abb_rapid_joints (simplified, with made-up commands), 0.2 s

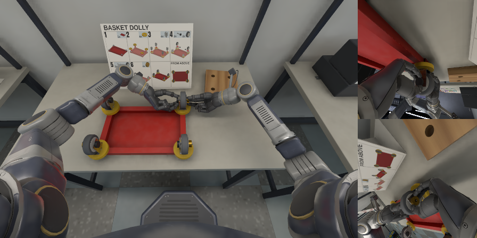R joints 47 45 -71 78 90 -65 91, 534 -47 85, -1 100 -1, 34 0 -94, 26, tips 16 26 124, 23 66 124, 6 67 124, -10 41 60, -21 40 54. L joints 30 63 -82 55 122 -79 117, 534 14 86, 2 -100 0, 43 1 90, 18, tips 12 -30 124, 24 -63 125, 6 -64 125, -10 -43 56, -22 -41 51. Torso joints 550. Base. Head 0 57. Camera 104 0 598, 54 0 -84, 0 -100 0
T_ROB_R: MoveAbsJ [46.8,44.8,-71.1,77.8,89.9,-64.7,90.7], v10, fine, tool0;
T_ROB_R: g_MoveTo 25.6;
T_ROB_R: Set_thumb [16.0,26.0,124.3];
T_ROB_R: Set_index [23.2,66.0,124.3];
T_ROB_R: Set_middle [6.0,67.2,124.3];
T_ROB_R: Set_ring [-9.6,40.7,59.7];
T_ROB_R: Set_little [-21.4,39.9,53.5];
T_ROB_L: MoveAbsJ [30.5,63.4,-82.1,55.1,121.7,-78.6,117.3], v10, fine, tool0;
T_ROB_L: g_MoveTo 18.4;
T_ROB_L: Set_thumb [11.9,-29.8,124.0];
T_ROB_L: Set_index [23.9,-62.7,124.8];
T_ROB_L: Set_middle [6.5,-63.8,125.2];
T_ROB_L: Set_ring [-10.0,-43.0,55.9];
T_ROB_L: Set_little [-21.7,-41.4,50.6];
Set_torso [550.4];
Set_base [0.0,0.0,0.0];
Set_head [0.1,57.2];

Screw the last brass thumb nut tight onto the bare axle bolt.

T_ROB_R: MoveAbsJ [53.3,35.4,-72.2,83.0,85.9,-53.5,69.0], v200, fine, tool0;
T_ROB_R: g_MoveTo 24.3;
T_ROB_R: Set_thumb [15.5,26.9,124.0];
T_ROB_R: Set_index [24.2,65.0,125.3];
T_ROB_R: Set_middle [6.0,65.5,124.8];
T_ROB_R: Set_ring [-9.6,40.7,65.7];
T_ROB_R: Set_little [-21.4,38.9,59.5];
T_ROB_L: MoveAbsJ [22.2,64.8,-80.0,39.8,129.2,-92.0,125.0], v400, fine, tool0;
T_ROB_L: g_MoveTo 3.5;
T_ROB_L: Set_thumb [16.0,-45.2,119.8];
T_ROB_L: Set_index [22.6,-56.2,122.9];
T_ROB_L: Set_middle [5.3,-56.9,123.0];
T_ROB_L: Set_ring [-10.1,-43.2,55.8];
T_ROB_L: Set_little [-21.4,-41.4,50.5];
Set_base [-0.1,0.0,0.0];
